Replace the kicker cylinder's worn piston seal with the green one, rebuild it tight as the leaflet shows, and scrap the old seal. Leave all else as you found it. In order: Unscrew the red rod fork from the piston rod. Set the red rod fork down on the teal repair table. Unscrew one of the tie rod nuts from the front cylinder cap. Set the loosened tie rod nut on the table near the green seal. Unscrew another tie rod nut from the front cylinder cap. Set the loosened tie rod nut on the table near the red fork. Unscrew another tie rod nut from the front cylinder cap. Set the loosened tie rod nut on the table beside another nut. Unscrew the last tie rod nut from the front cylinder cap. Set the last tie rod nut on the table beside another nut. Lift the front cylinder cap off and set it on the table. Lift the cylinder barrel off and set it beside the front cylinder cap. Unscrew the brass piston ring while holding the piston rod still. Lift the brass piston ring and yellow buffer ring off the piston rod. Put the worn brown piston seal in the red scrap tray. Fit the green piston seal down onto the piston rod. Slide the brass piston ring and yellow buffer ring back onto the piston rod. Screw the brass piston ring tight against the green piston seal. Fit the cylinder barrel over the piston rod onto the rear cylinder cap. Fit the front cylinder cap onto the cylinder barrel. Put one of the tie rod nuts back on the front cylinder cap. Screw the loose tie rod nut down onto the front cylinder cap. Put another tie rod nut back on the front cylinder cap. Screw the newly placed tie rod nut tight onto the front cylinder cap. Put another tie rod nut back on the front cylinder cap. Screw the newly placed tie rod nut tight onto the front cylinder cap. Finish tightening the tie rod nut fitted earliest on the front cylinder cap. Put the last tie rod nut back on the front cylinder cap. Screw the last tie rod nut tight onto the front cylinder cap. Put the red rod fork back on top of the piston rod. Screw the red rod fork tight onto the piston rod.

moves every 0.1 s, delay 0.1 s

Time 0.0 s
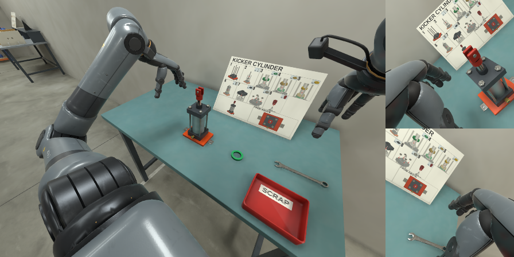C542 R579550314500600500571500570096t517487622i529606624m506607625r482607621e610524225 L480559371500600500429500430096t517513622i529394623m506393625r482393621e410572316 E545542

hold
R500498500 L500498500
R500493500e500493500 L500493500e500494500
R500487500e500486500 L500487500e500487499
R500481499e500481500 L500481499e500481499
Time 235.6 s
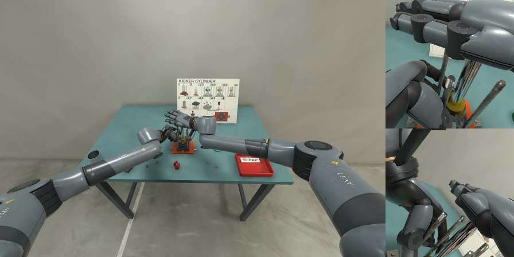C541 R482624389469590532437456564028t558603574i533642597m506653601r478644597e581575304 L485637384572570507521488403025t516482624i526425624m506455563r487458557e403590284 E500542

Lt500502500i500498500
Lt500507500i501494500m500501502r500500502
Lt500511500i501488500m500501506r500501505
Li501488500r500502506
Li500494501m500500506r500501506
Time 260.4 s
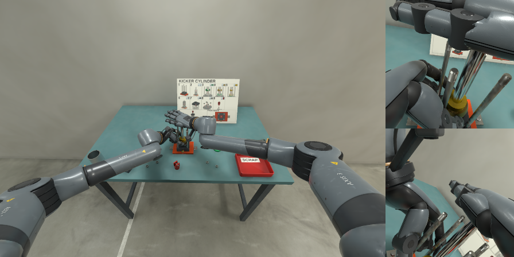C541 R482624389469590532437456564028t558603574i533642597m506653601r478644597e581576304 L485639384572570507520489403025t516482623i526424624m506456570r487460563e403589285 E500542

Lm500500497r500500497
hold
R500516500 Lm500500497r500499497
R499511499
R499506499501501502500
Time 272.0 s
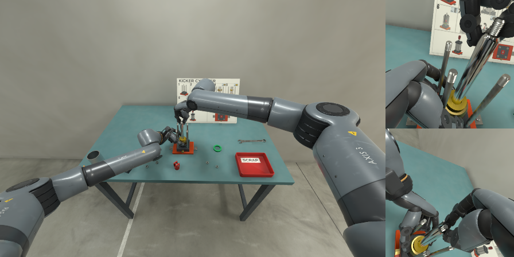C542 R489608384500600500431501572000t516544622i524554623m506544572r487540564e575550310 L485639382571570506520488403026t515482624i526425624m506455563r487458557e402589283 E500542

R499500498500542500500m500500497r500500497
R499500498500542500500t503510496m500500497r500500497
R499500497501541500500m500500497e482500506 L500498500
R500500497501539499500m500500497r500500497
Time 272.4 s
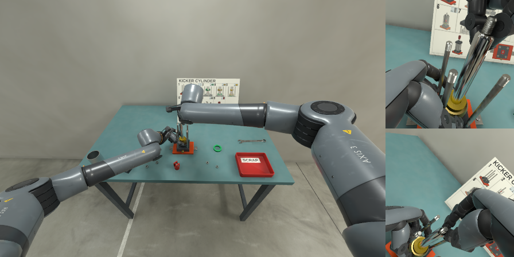C542 R489608383499600499486500599000t515545622i524553623m506544568r487540560e571550311 L485639382571570506520488403026t515482624i526425624m506455563r487458557e402588283 E500542

R499499498500537499500m500500497r500501497 Lt504486498r500499499
R498499499500534500500m500500497
R499499498500530499500 L501497499
R499499498500526499500m500501498r500501499e472499502 L501496499
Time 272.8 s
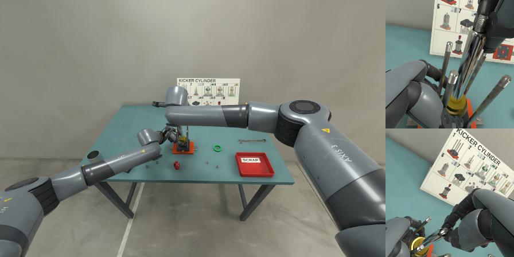C542 R490608382499600499535501594000t515545622i524552623m506544565r487541558e560551312 L485638382571570506520488403025t516482624i526424625m506455563r486457556e402588283 E500542

R499499498501519499500 L501495499
Rr500501499
R501499499500502500500r500501499
R501499499
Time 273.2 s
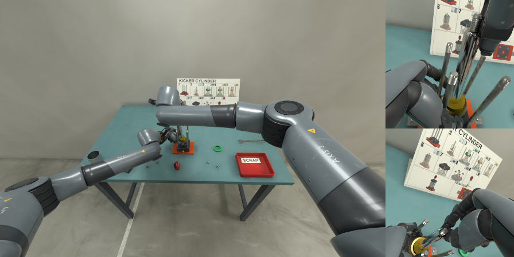C542 R489609382500600500550500586000t515545622i524552623m506545564r486542557e555551312 L485639382571570506520488403025t516481624i526424625m506455563r486457556e402588283 E500542

Rt503506498i500493497m500501498r500501499
R500499499t502498500i500501500r500501499 L500499499500500500500
Rm500500501r500500501
Ri500501500m500499504r500499503
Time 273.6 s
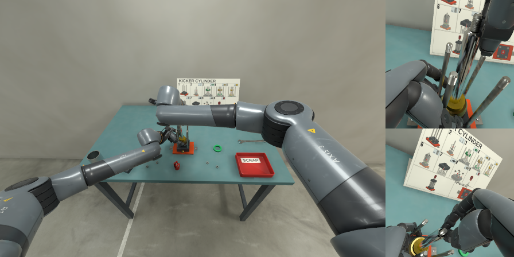C542 R489609382500600500550500586000t516543622i524554624m506546562r486543556e555551312 L485639382571570506520487403025t516481624i526424625m506455563r486457556e402588283 E500542

Rt501500500m500499505r500498504
Rm500499504
Rr500499502 Lt505487498i499513498
R500499498i500499500 L501497499
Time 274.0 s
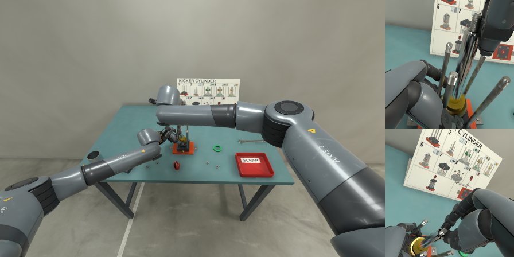C542 R489609382500600500550500586000t516543622i524555624m506544568r487541560e555551312 L485639382571570506520487403025t516481624i526424625m506455563r486457556e402588283 E500542

R500499498500501500500m500500501r500500501 L501493498501499500500
R500499498r500500501 L502492498
Ri500499500
Rt502507498i500493497 L500497498501500499500
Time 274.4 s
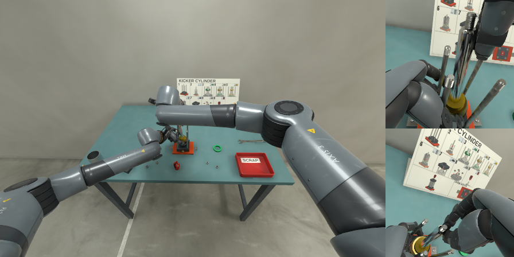C542 R489609382500600500551500586000t516543622i524554624m506544568r487541561e555551312 L485637382571570507521488403025t517481624i526424625m506455563r486457556e402588283 E500542

Rt503512496i499488495m500500499r500500499
Rt502504499i500496498m500500497r500500497 L500497498501500500500
Rt501500500i500501500
Rm500500499r500501499
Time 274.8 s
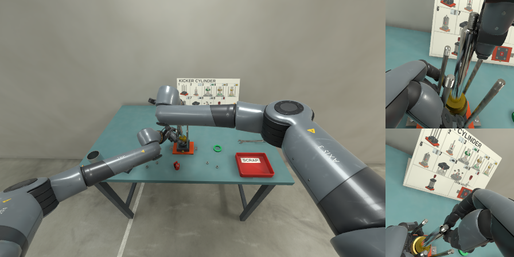C542 R489609382500600500551500586000t516544622i524554624m506544566r487541558e555551312 L485637382572569507521488403025t517481624i526424625m506455563r486457556e402588282 E500542

Rt501500500i500499500m500500501r500500501
Rm500500502r500500502
R500498497m500500502
hold
R500498497t501501500m500500501r500500501
hold
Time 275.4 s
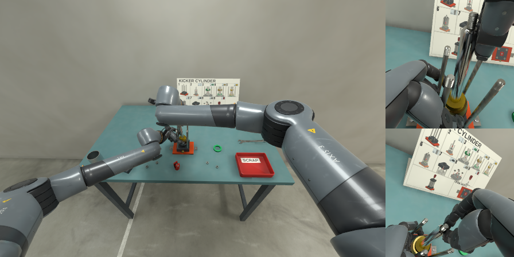C542 R489608381500600500551500586000t516543622i524554624m506544568r487542560e555551312 L486637382572569507521488403025t517481624i526424625m506455563r486457556e402588282 E500542

hold
R502498498
R504496496
R505491496
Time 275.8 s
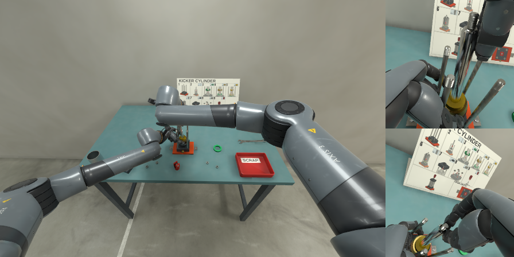C542 R490608381500600500551500586000t516543622i524554624m506544568r487542561e556551312 L486637382572569507520488403025t517481624i526424625m506455563r486457556e402588282 E500542

R504485496 Lt502488498
R501476497500498500500
R499470498500494499500
R496473499500485499500
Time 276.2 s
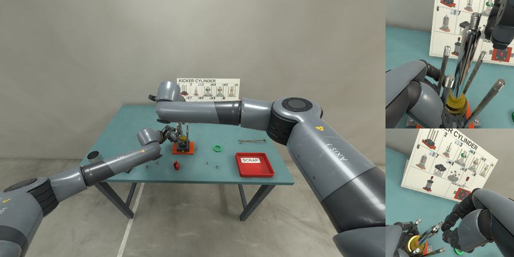C542 R491601380500600500549500587000t516543622i524554624m506544568r487542561e559547312 L486637382572569507520488403025t517481624i526424625m506455563r486457556e402588282 E500542

R493479501500476500500e516488498
R492483502500473500500e515489498
R491485501501473500500
R491486501501473501500
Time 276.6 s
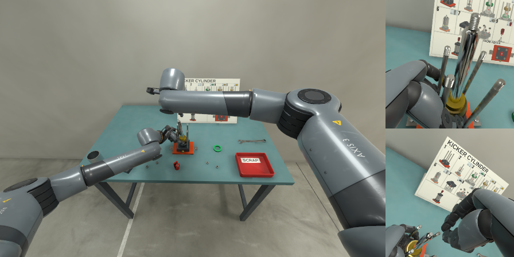C542 R488592381501600500517500599000t516543622i524554624m506544568r487542561e564543311 L485637382572569507521488403025t517481624i526424625m506455563r486457556e402588282 E500542

R492488501500475501500
R495490501500481500500
R496493500500487500500
hold
